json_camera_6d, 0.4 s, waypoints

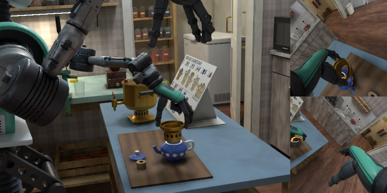R 69 -123 745, 6 96 26, 90 -16 39, 96, tips 15 -12 123, 21 106 124, 4 106 125, -13 107 122, -28 104 102. L 93 87 1137, 6 96 26, -97 0 24, 77, tips 15 4 125, 24 -88 126, 6 -87 126, -11 -43 56, -22 -42 51. Base. Camera 546, -5 -96 -26
{"right": {"position": [0.069, -0.123, 0.745], "rotation": [-0.422, -0.216, 0.881, 0.905, -0.163, 0.393], "gripper": 0.096, "thumb": [0.015, -0.012, 0.123], "index": [0.021, 0.106, 0.124], "middle": [0.004, 0.106, 0.125], "ring": [-0.013, 0.107, 0.122], "little": [-0.028, 0.104, 0.102]}, "left": {"position": [0.093, 0.087, 1.137], "rotation": [-0.235, 0.263, -0.936, -0.970, -0.005, 0.243], "gripper": 0.077, "thumb": [0.015, 0.004, 0.125], "index": [0.024, -0.088, 0.126], "middle": [0.006, -0.087, 0.126], "ring": [-0.011, -0.043, 0.056], "little": [-0.022, -0.042, 0.051]}, "base": [0.000, 0.000, 0.000]}

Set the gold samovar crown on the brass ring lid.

{"right": {"position": [0.069, -0.123, 0.746], "rotation": [-0.421, -0.215, 0.881, 0.905, -0.163, 0.393], "gripper": 0.096, "thumb": [0.015, -0.012, 0.123], "index": [0.021, 0.106, 0.124], "middle": [0.004, 0.106, 0.125], "ring": [-0.013, 0.107, 0.122], "little": [-0.028, 0.104, 0.102]}, "left": {"position": [0.059, 0.005, 1.261], "rotation": [-0.173, 0.266, -0.948, -0.984, 0.001, 0.180], "gripper": 0.062, "thumb": [0.015, -0.007, 0.127], "index": [0.024, -0.085, 0.126], "middle": [0.006, -0.078, 0.125], "ring": [-0.011, -0.044, 0.055], "little": [-0.022, -0.042, 0.051]}, "base": [0.000, 0.000, 0.000]}
